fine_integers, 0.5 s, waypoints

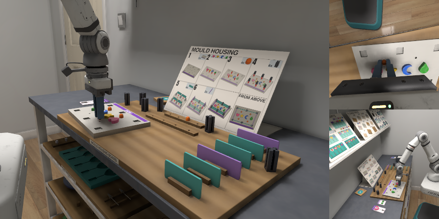R 378 275 59, 0 0 -100, -16 99 0, 12. Camera 241 -497 305, 41 86 -29, 90 -43 2
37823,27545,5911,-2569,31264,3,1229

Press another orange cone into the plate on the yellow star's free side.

37829,27538,4381,-2571,31269,-4,34
